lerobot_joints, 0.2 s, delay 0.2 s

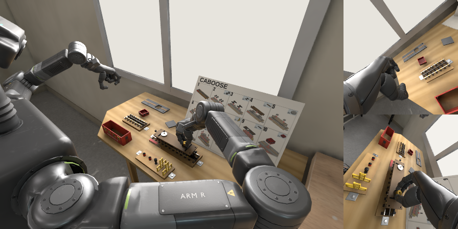R joints 92 51 -92 104 104 -54 -28, 462 -131 76, 1 -1 -100, 25 97 -1, 9, tips 16 34 124, 24 57 125, 6 59 125, -10 40 59, -21 40 53. L joints 78 73 -51 120 72 -86 43, 449 326 198, 0 0 -100, -100 0 0, 23, tips 17 -20 106, 17 -74 107, 6 -44 74, -10 -40 66, -21 -39 59. Torso joints 264. Base. Camera 26 -451 586, 62 55 -56, 65 -76 -3
{"right_j1.pos": 92.2, "right_j2.pos": 50.8, "right_j3.pos": -91.5, "right_j4.pos": 103.9, "right_j5.pos": 104.2, "right_j6.pos": -54.0, "right_j7.pos": -27.7, "right_grip.pos": 9, "right_thumb_x.pos": 16.1, "right_thumb_y.pos": 34.0, "right_thumb_z.pos": 123.9, "right_index_x.pos": 24.1, "right_index_y.pos": 56.7, "right_index_z.pos": 124.6, "right_middle_x.pos": 5.8, "right_middle_y.pos": 58.7, "right_middle_z.pos": 125.2, "right_ring_x.pos": -9.6, "right_ring_y.pos": 39.6, "right_ring_z.pos": 58.8, "right_little_x.pos": -21.3, "right_little_y.pos": 39.9, "right_little_z.pos": 53.2, "left_j1.pos": 77.9, "left_j2.pos": 72.6, "left_j3.pos": -51.1, "left_j4.pos": 119.8, "left_j5.pos": 71.8, "left_j6.pos": -86.0, "left_j7.pos": 42.7, "left_grip.pos": 24, "left_thumb_x.pos": 16.7, "left_thumb_y.pos": -20.4, "left_thumb_z.pos": 106.5, "left_index_x.pos": 16.6, "left_index_y.pos": -73.7, "left_index_z.pos": 107.3, "left_middle_x.pos": 6.4, "left_middle_y.pos": -43.8, "left_middle_z.pos": 74.1, "left_ring_x.pos": -9.7, "left_ring_y.pos": -40.2, "left_ring_z.pos": 66.2, "left_little_x.pos": -21.2, "left_little_y.pos": -39.0, "left_little_z.pos": 59.4, "t1.pos": 264.0, "forward.pos": 0.0, "left.pos": 0.0, "turn_left.pos": 0.0}

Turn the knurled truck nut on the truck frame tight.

{"right_j1.pos": 99.9, "right_j2.pos": 52.3, "right_j3.pos": -100.8, "right_j4.pos": 117.6, "right_j5.pos": 70.8, "right_j6.pos": -50.9, "right_j7.pos": 33.7, "right_grip.pos": 0, "right_thumb_x.pos": 17.3, "right_thumb_y.pos": 48.6, "right_thumb_z.pos": 119.0, "right_index_x.pos": 22.6, "right_index_y.pos": 50.9, "right_index_z.pos": 122.4, "right_middle_x.pos": 5.6, "right_middle_y.pos": 50.8, "right_middle_z.pos": 121.8, "right_ring_x.pos": -9.7, "right_ring_y.pos": 40.6, "right_ring_z.pos": 57.4, "right_little_x.pos": -21.2, "right_little_y.pos": 40.8, "right_little_z.pos": 51.5, "left_j1.pos": 78.1, "left_j2.pos": 72.6, "left_j3.pos": -51.0, "left_j4.pos": 119.8, "left_j5.pos": 72.0, "left_j6.pos": -86.3, "left_j7.pos": 42.7, "left_grip.pos": 25, "left_thumb_x.pos": 16.2, "left_thumb_y.pos": -19.8, "left_thumb_z.pos": 106.6, "left_index_x.pos": 16.6, "left_index_y.pos": -73.8, "left_index_z.pos": 107.3, "left_middle_x.pos": 6.4, "left_middle_y.pos": -43.7, "left_middle_z.pos": 73.7, "left_ring_x.pos": -9.8, "left_ring_y.pos": -40.5, "left_ring_z.pos": 65.7, "left_little_x.pos": -21.0, "left_little_y.pos": -39.0, "left_little_z.pos": 59.4, "t1.pos": 262.3, "forward.pos": 0.0, "left.pos": -0.2, "turn_left.pos": 0.0}
